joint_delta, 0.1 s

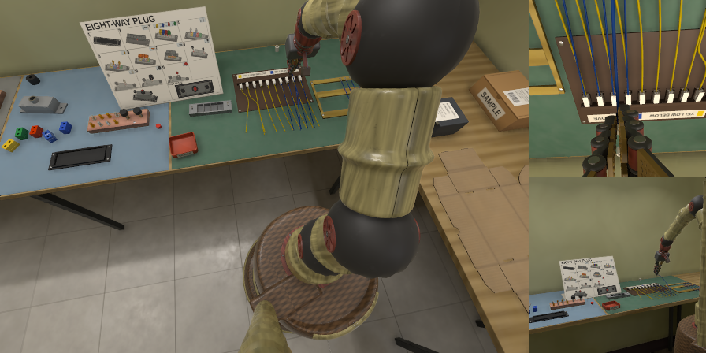R joints 26 -4 36 93 7 28 -13, 606 -264 143, 44 -16 -88, 33 95 0, 1. Torso joints 29. Base. Camera 28 161 736, 37 -20 -91, -47 -88 0

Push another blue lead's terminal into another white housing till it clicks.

R460517516505475460556499 B500500500
